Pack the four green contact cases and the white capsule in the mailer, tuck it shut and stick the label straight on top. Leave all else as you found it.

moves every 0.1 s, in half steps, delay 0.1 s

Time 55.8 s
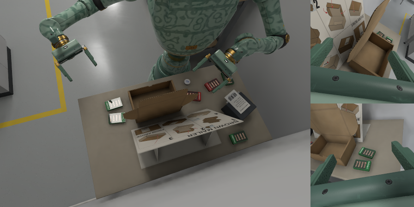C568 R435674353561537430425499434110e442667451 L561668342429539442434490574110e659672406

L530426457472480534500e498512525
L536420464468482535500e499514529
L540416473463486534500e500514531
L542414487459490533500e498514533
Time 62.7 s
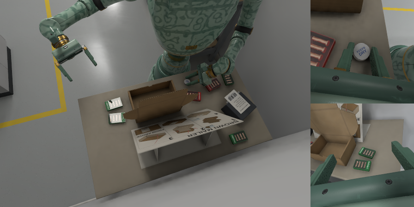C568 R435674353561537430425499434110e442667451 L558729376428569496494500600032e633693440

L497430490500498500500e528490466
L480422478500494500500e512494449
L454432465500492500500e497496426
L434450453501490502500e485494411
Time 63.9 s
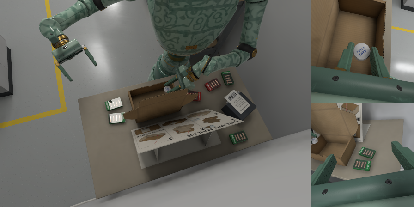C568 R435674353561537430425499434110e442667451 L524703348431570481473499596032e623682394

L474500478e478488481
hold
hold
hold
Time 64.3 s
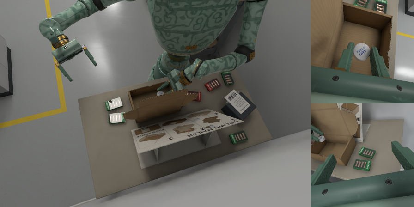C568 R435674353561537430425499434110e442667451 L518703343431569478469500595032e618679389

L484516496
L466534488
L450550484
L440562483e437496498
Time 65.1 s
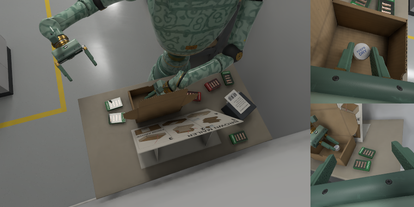C568 R435674353561537430425499434110e442667451 L502721338431569478469499595032e601677388

L500528500
hold
L500500500
hold
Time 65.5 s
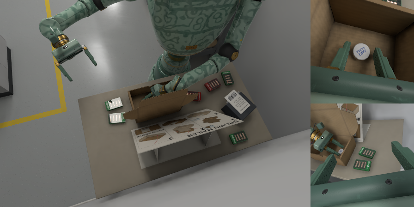C568 R435674353561537430425499434110e442667451 L500728337431569478469499595046e597677388

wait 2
L507472502
L518442506
L540428512
L561426519
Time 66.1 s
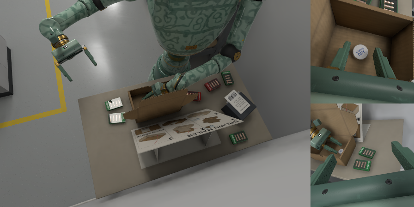C568 R435674353561537430425499434110e442667451 L502722338431569478469500595046e601677387

L577428525
L584436530500500500507
L591462532499502498500
L601484538501504498507
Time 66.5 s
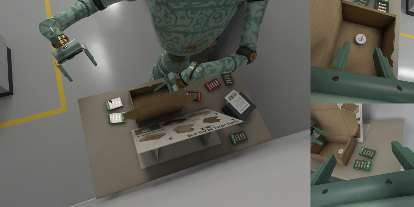C568 R435674353561537430425499434110e442667451 L517706343432569477468500595053e620676385

L604500541503504497500
L604508541503502497506
L602512542501502498500
L604512541501504498507
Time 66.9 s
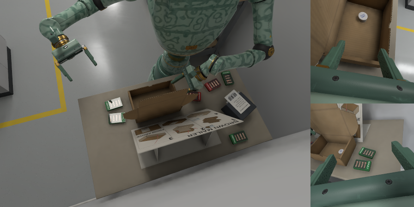C568 R435674353561537430425499434110e442667451 L539705351433571479470500595066e642674393

L606512541501504496500
L604512541501504496507
L602512542
L604512541503502497506
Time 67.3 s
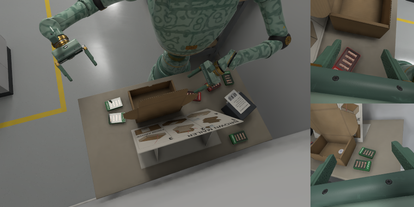C568 R435674353561537430425499434110e442667451 L561707360434572480472501596080e661669405

L604512541503502497500
L604512541501504498507
L604512541501504498500
L603512539501502498506
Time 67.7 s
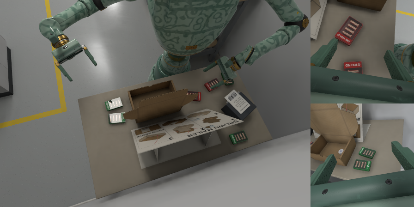C568 R435674353561537430425499434110e442667451 L584710369435574482473500596093e677656421

L601512540501502498500
L601512540501504498507
L601512540501504498500
L598510536501502498504
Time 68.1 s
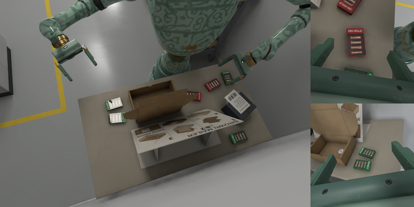C568 R435674353561537430425499434110e442667451 L606712379436575483475500597106e686640435

L585510532501502498500
L567508526501502498500
L537504515
hold
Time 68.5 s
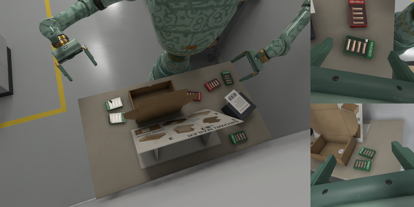C568 R435674353561537430425499434110e442667451 L625714386437576484476500597110e689627443

hold
hold
L486518493500502500500
L472536487
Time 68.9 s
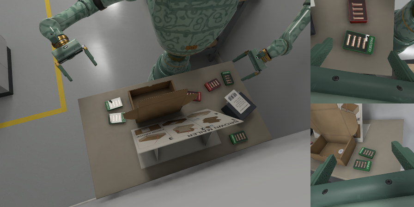C568 R435674353561537430425499434110e442667451 L627714386437576485477500597110e689626443

L465548484500502500500
L463554487500504500500
L469548492
L478538493
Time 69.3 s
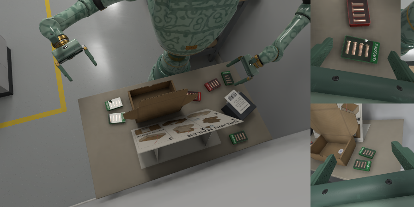C568 R435674353561537430425499434110e442667451 L619724383437576487479500598110e687639438

L489522497
hold
L500500500
L500498500500500500460
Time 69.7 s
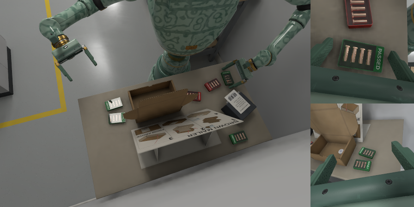C568 R435674353561537430425499434110e442667451 L616730382437576487479500598110e685644436

L500498500500500500460
L500500500500500500460
L500500500500500500490
L500500500500500500490
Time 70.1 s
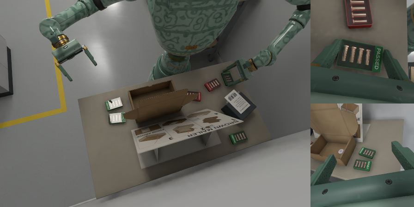C568 R435674353561537430425499434110e442667451 L616730382437576487479500598083e685644436

L500500500499500498490
hold
hold
hold
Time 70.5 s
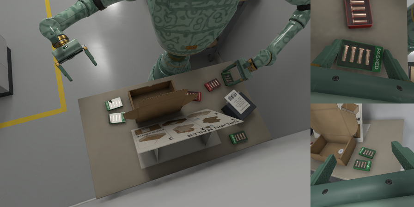C568 R435674353561537430425499434110e442667451 L616730382437577487479500598083e685644436

hold
L507472502
L506444500
L481432490500498500500
L449434480
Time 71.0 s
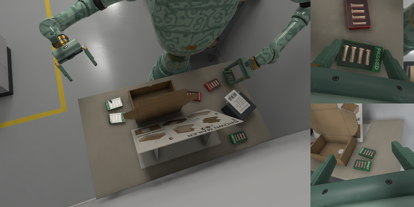C568 R435674353561537430425499434110e442667451 L617724382438577486479500598083e686640438

L424454468501498502500
L406474463501496502500
L399484460
L401486460498496501500
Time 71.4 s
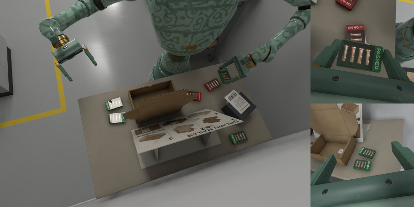C568 R435674353561537430425499434110e442667451 L602714376437576486477499597083e684645431

L399484460498496501500
L399484462500496500500
L401484462500496500500e435554424
L401484462498496501500e428544424
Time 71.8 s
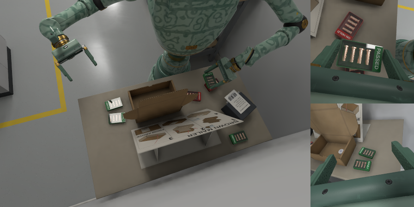C568 R435674353561537430425499434110e442667451 L579711367437576484475499597083e673661416

L399486460498496501500
L401486462500496500500
L399484462500496500500
L399484462498496501500
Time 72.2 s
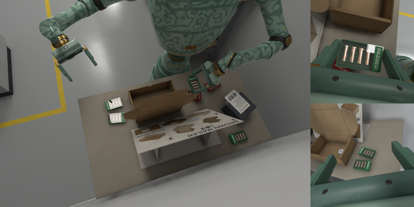C568 R435674353561537430425499434110e442667451 L557708358438576483472499596083e656670400

L401486462498496501500
L404486463
L417488468500498500500
L438490477500496500500
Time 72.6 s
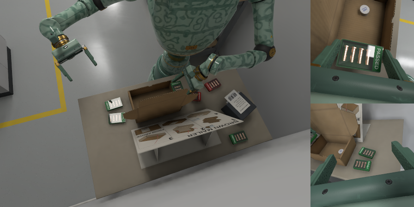C568 R435674353561537430425499434110e442667451 L535705349438576481470500595083e636672387

L465494486
hold
hold
hold
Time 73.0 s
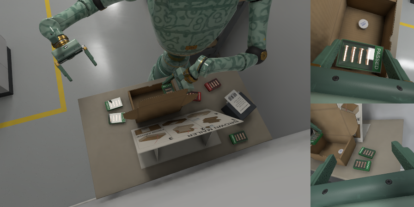C568 R435674353561537430425499434110e442667451 L526704346439577480468500595083e627672383

hold
hold
L487516497
L471536491
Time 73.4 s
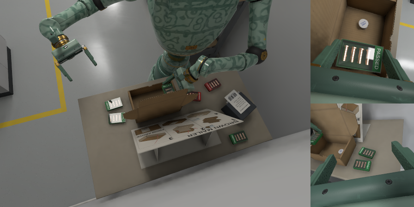C568 R435674353561537430425499434110e442667451 L526704346439576480468500595083e627672383

L455552485
L448562483
L448568483
L453570485
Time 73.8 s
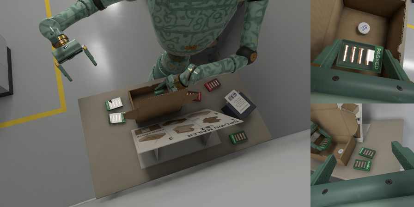C568 R435674353561537430425499434110e442667451 L516717342439577480469499595083e617675384

L471560491498500501500
L489546499498500501513
L498526501
hold
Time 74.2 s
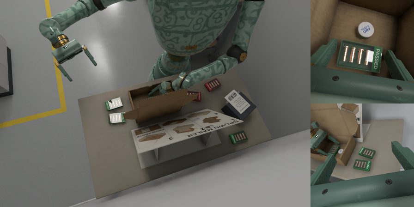C568 R435674353561537430425499434110e442667451 L511729341439576480469500595096e607677387

hold
hold
hold
L507472502
L516444506
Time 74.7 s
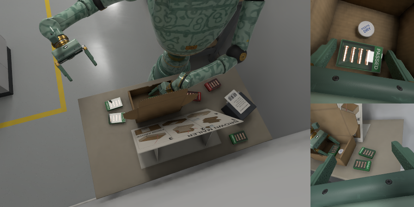C568 R435674353561537430425499434110e442667451 L511728341439576480469500595096e607678387

L536426511
L556420518
L571422525e577484494
L576428532
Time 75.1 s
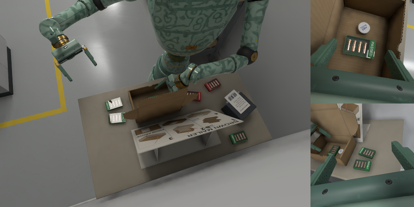C568 R435674353561537430425499434110e442667451 L520712344439576479468500595096e618675384

L579444543501500502500
L582456551
L586466554501502504500
L591474549499502504500
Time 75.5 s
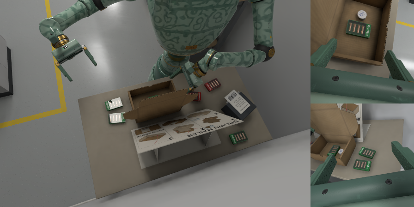C568 R435674353561537430425499434110e442667451 L538700353438575479468500595096e637672387

L598480526499500504500
L601486500501500504496
L600492472501502504500
L595498452499502504500
